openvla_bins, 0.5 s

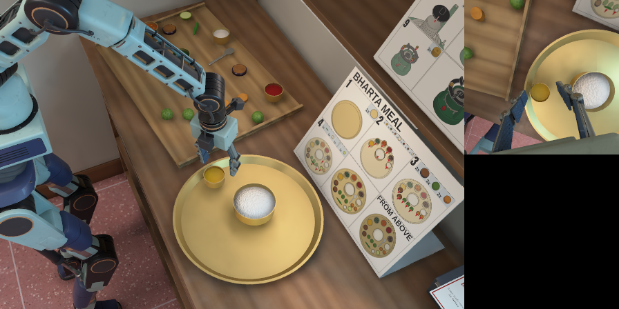R -34 20 1341, 5 54 84, 88 37 -29, 74. Base. Camera 1151, -1 -62 -79

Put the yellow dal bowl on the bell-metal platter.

119 132 129 139 96 80 136 128 128 128
